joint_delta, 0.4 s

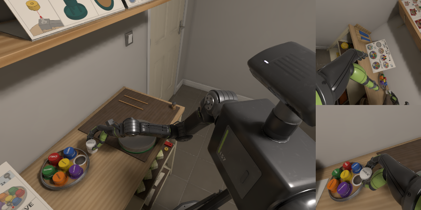R joints 10 23 -1 111 -5 -67 95, 560 -339 98, 72 28 -64, 37 -93 0, 40, tips 14 17 124, 24 72 125, 6 72 125, -10 42 56, -22 41 51. L joints -1 28 45 134 79 -79 81, 393 306 299, 45 -89 -9, -84 -45 30, 96, tips 15 12 123, 21 -106 124, 4 -106 125, -13 -107 122, -28 -104 102. Torso joints 473. Base. Camera 404 241 795, -19 -74 -64, -98 21 4

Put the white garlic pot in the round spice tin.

R577429456411383478552485t502518497i499491498m500492498r500500500l501499501 L500500502501502499500500 B500500500
